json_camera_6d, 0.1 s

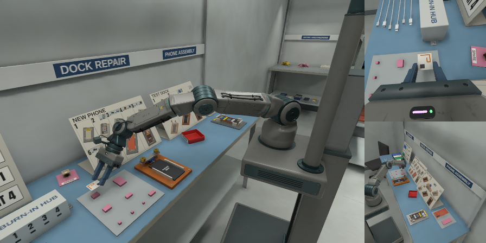R -335 233 807, -40 90 -17, -79 -24 56, 40. Camera 614, -1 -91 -42
{"arm": {"position": [-0.335, 0.233, 0.807], "rotation": [-0.460, -0.359, -0.812, -0.794, -0.242, 0.557], "gripper": 0.040}}

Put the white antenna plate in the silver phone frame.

{"arm": {"position": [-0.318, 0.192, 0.811], "rotation": [-0.459, -0.357, -0.813, -0.796, -0.242, 0.556], "gripper": 0.030}}
